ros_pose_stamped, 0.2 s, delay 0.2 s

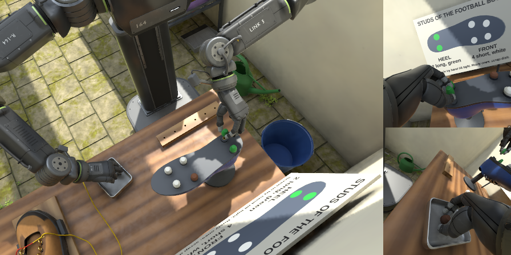R 397 -369 19, 0 0 -100, 26 97 0, 24, tips 12 21 104, 20 58 105, 6 58 105, -8 34 55, -18 33 50. L 538 -35 223, 21 -39 -90, -95 -31 -9, 12, tips 13 -27 104, 20 -51 105, 4 -51 105, -9 -36 47, -18 -36 42. Base. Camera 762 -246 864, -39 20 -90, 52 86 -4
right_pose: {position: {x: 0.3965, y: -0.3687, z: 0.0188}, orientation: {x: -0.129, y: -0.992, z: 0.000, w: 0.001}}
right_gripper: {position: 0.0240}
right_thumb: {thumb_x: 0.0122, thumb_y: 0.0210, thumb_z: 0.1041}
right_index: {index_x: 0.0200, index_y: 0.0576, index_z: 0.1049}
right_middle: {middle_x: 0.0057, middle_y: 0.0576, middle_z: 0.1048}
right_ring: {ring_x: -0.0083, ring_y: 0.0342, ring_z: 0.0554}
right_little: {little_x: -0.0180, little_y: 0.0330, little_z: 0.0499}
left_pose: {position: {x: 0.5381, y: -0.0347, z: 0.2227}, orientation: {x: 0.783, y: -0.578, z: 0.207, w: 0.095}}
left_gripper: {position: 0.0117}
left_thumb: {thumb_x: 0.0134, thumb_y: -0.0269, thumb_z: 0.1041}
left_index: {index_x: 0.0201, index_y: -0.0515, index_z: 0.1052}
left_middle: {middle_x: 0.0044, middle_y: -0.0509, middle_z: 0.1052}
left_ring: {ring_x: -0.0086, ring_y: -0.0357, ring_z: 0.0466}
left_little: {little_x: -0.0184, little_y: -0.0355, little_z: 0.0424}
base: {forward: 0.0000, left: 0.0000, turn_left: 0.000}

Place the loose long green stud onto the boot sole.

right_pose: {position: {x: 0.3965, y: -0.3686, z: 0.0188}, orientation: {x: -0.129, y: -0.992, z: 0.000, w: 0.001}}
right_gripper: {position: 0.0241}
right_thumb: {thumb_x: 0.0124, thumb_y: 0.0217, thumb_z: 0.1041}
right_index: {index_x: 0.0200, index_y: 0.0569, index_z: 0.1049}
right_middle: {middle_x: 0.0056, middle_y: 0.0568, middle_z: 0.1048}
right_ring: {ring_x: -0.0083, ring_y: 0.0342, ring_z: 0.0555}
right_little: {little_x: -0.0178, little_y: 0.0330, little_z: 0.0498}
left_pose: {position: {x: 0.5388, y: -0.0343, z: 0.2027}, orientation: {x: 0.783, y: -0.578, z: 0.207, w: 0.095}}
left_gripper: {position: 0.0000}
left_thumb: {thumb_x: 0.0138, thumb_y: -0.0389, thumb_z: 0.1001}
left_index: {index_x: 0.0189, index_y: -0.0453, index_z: 0.1032}
left_middle: {middle_x: 0.0044, middle_y: -0.0443, middle_z: 0.1023}
left_ring: {ring_x: -0.0088, ring_y: -0.0360, ring_z: 0.0464}
left_little: {little_x: -0.0179, little_y: -0.0351, little_z: 0.0428}
